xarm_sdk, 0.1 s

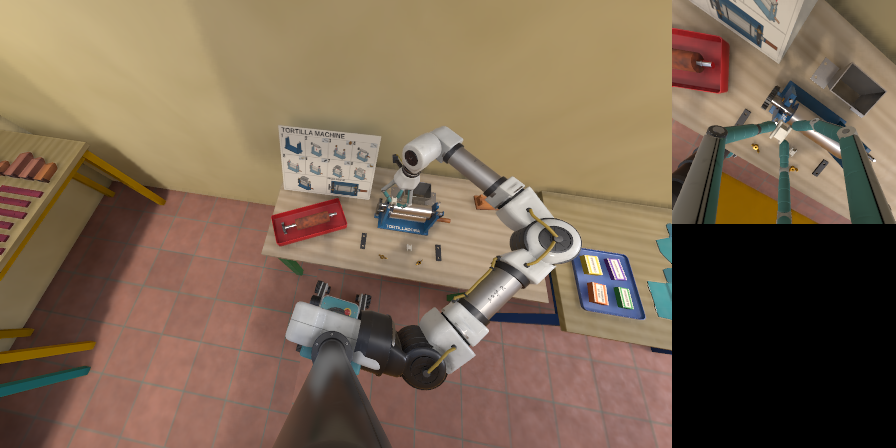R 542 -100 218, 0 -1 -100, 21 -98 0, 27, tips 0 -21 199, 18 11 199, -16 10 199. Base. Camera 82 9 1019, 34 11 -93, 28 -96 0
arm.set_servo_cartesian([541.7, -100.2, 218.3, 179.7, 0.3, 11.8])
arm.set_gripper_position(132)
arm.move_thumb(0.0, -20.6, 199.4)
arm.move_index(18.0, 10.5, 199.2)
arm.move_middle(-15.8, 9.6, 199.1)
base.move(0.0, 0.0, 0.0)

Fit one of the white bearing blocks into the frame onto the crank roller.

arm.set_servo_cartesian([560.9, -89.4, 190.0, 179.9, -0.4, 12.3])
arm.set_gripper_position(121)
arm.move_thumb(0.0, -18.7, 198.6)
arm.move_index(17.0, 9.0, 199.5)
arm.move_middle(-15.1, 8.7, 198.9)
base.move(0.2, -0.2, 0.0)
